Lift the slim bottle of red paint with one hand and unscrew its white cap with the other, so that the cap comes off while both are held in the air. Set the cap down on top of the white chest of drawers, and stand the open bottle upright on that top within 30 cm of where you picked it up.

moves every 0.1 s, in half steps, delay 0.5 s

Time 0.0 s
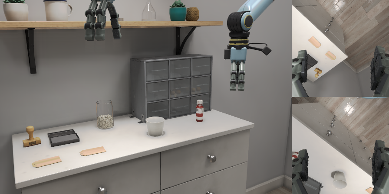C513 R577544487499600500469500405104e637441513 L472498421500600500469500405104e533456371

hold
R500498502
R491496514503502503500
R475490538506506510500
R461482567511510515500
R452474596514514519500 L502498500
R449468620520518521500
R451462639522524523500
R460460655522530521500
R475466662518536520500e540606505
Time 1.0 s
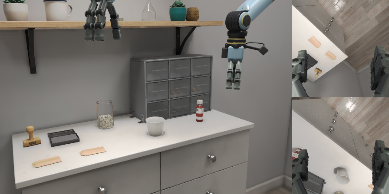C513 R574543492495600503467501406104e639442514 L472498421500600500469500405104e533455371

R493476662517540518500e529626500 Le502506498
R508496651512542513500e511640494
R520516633505542507500 Le502506500
R522540605496542501500
R519558574488540497500
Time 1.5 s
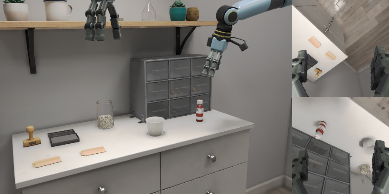C513 R563534526481596521448508415104e650457516 L472498421500600500469500405104e533455371

R509574541483534492500
R499578512480526489500
R488578487478520489500
R480570469476514489500
R474558459478510489500
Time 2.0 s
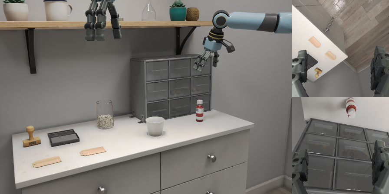C513 R566537558483594528421504439104e651489514 L472498421499600500469500405104e533456371

R472544459482504490500
R477532464486502491500 Le498508498
R485520476491502494500
R492508488
R499502496498500500500
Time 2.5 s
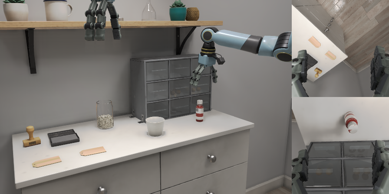C513 R564556558495599509411500454104e633511507 L472498421499600500469500405104e533455371

R502498498
hold
hold
hold
hold
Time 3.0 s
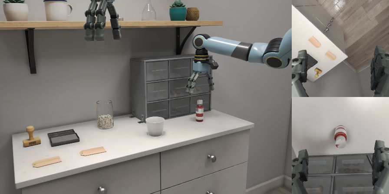C513 R559562552500600500410500456104e621516503 L472498421500600500469500405104e533456371

hold
R502498498
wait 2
R500500500500500500486
R500508502
R498520502500500500461
R498532502
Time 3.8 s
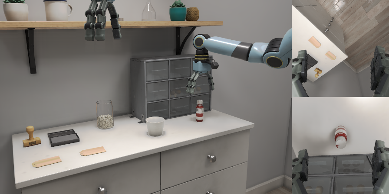C513 R559562551500600500411500455104e622516503 L472498421500600500469500405104e533455371

R497538503500500500462
R497538505 Le498508498
R497532503502500500483
R500524502
R500514502
